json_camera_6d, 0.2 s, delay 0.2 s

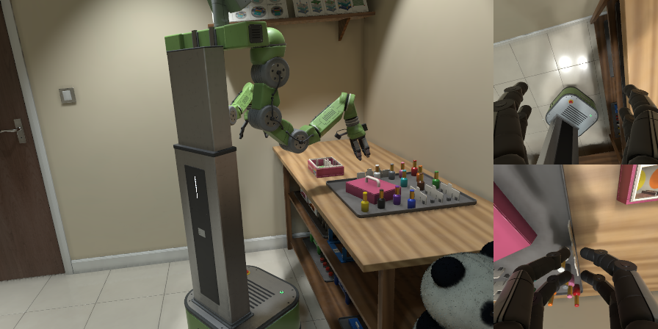R 520 -42 1691, 36 90 26, 0 -28 96, 12, tips 18 -14 147, 18 14 147, -18 14 146, -18 -14 147. L 41 -165 2155, 8 96 27, 98 -3 -18, 126, tips 18 74 147, 18 -74 147, -18 -74 147, -18 74 147. Base. Camera 581, -8 -96 -27
{"right": {"position": [0.520, -0.042, 1.691], "rotation": [-0.933, 0.344, 0.105, 0.004, -0.280, 0.960], "gripper": 0.012, "thumb": [0.018, -0.014, 0.147], "index": [0.018, 0.014, 0.147], "middle": [-0.018, 0.014, 0.146], "ring": [-0.018, -0.014, 0.147]}, "left": {"position": [0.041, -0.165, 2.155], "rotation": [0.160, -0.284, 0.945, 0.984, -0.032, -0.176], "gripper": 0.126, "thumb": [0.018, 0.074, 0.147], "index": [0.018, -0.074, 0.147], "middle": [-0.018, -0.074, 0.147], "ring": [-0.018, 0.074, 0.147]}, "base": [0.000, 0.000, 0.000]}

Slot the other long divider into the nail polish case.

{"right": {"position": [0.528, -0.031, 1.683], "rotation": [-0.918, 0.396, -0.002, -0.117, -0.268, 0.956], "gripper": 0.013, "thumb": [0.018, -0.014, 0.147], "index": [0.018, 0.015, 0.147], "middle": [-0.018, 0.015, 0.146], "ring": [-0.018, -0.014, 0.146]}, "left": {"position": [0.041, -0.165, 2.155], "rotation": [0.160, -0.285, 0.945, 0.984, -0.031, -0.176], "gripper": 0.126, "thumb": [0.018, 0.074, 0.147], "index": [0.018, -0.074, 0.147], "middle": [-0.018, -0.074, 0.147], "ring": [-0.018, 0.074, 0.147]}, "base": [0.000, 0.000, 0.000]}
